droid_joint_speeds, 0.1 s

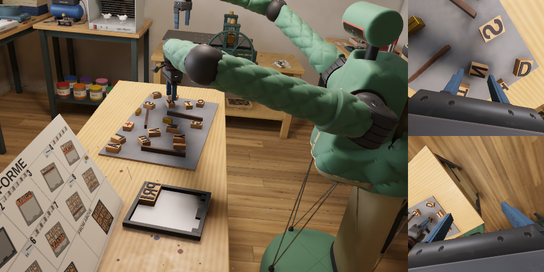R joints 124 52 -110 76 -72 101 -145, 857 -501 299, 0 0 -100, -22 -98 0, 110. L joints 107 13 -107 87 108 -79 103, 804 -119 65, 0 0 -100, 56 -83 0, 55. Torso joints 527. Base. Camera 456 1271 652, 11 -87 -48, -98 -17 8

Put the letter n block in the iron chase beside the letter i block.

[0.00, 0.00, 0.00, 0.00, 0.00, 0.00, 0.00, 0.00, -0.03, -0.05, 0.01, -0.05, -0.01, 0.00, -0.02, 0.50, 0.000, 0.000, 0.000, 0.00]
